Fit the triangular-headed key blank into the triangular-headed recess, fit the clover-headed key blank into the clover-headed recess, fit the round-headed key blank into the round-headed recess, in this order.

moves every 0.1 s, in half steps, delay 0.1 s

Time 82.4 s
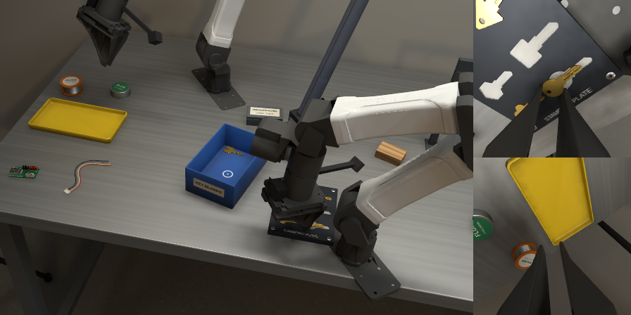C541 R435668513456587478470463412016 L545698423498600497533497406020

hold
hold
hold
L500508500500502500509
hold
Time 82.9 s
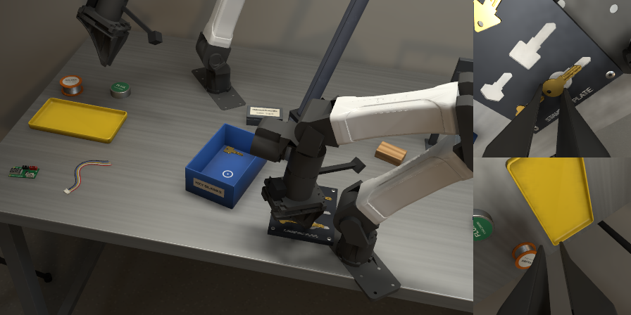C541 R435668513456587478470463412016 L545698423499600497530498405020

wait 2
L503502495
L501492494
L499484495
L490476497
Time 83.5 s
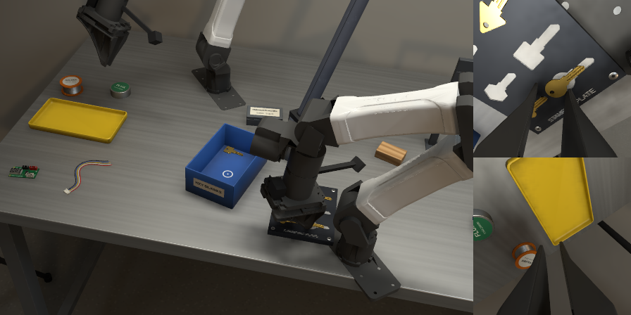C541 R435668513456587478470463412016 L545697424499600498530499405029

L482478499
hold
hold
hold
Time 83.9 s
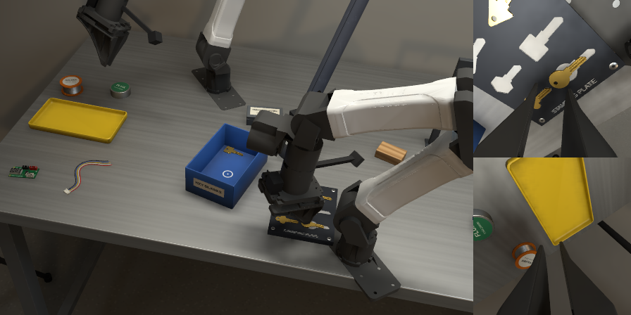C541 R435668513456587478470463412016 L543695424499600498530498405029

L490496497497512501497
L486498496496520500496
L481500496495524501497
L479500499496526502500
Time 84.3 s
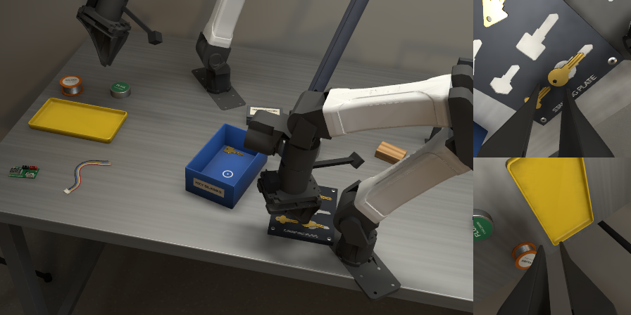C541 R435668513456587478470463412016 L543695424501600497523497403023

L478500501496528502497
L477502503496526502500
L483506501498518503497
L490508501
